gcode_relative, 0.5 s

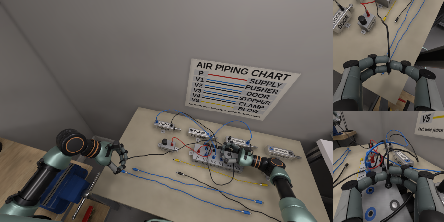R 509 -242 67, 42 88 -21, 90 -43 0, 3, tips 0 -11 128, 12 8 130, -12 10 131. L 358 205 171, 14 -51 -85, -96 -27 0, 3, tips 0 12 128, 12 -8 130, -12 -10 130. Base. Camera 130 8 769, 66 7 -75, 10 -100 0

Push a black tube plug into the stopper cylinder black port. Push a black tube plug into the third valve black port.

T1 G91 G1 X-5.6 Y-7.6 Z-4.8 A0.0 B0.0 C0.0 S0.0
T1 M100 (thumb) 0.0 1.0 -0.7
T1 M100 (index) 0.0 -1.3 -0.6
T1 M100 (middle) 0.0 -0.9 -0.7
T2 G91 G1 X-0.1 Y0.6 Z0.0 A0.0 B0.0 C0.0 S0.0
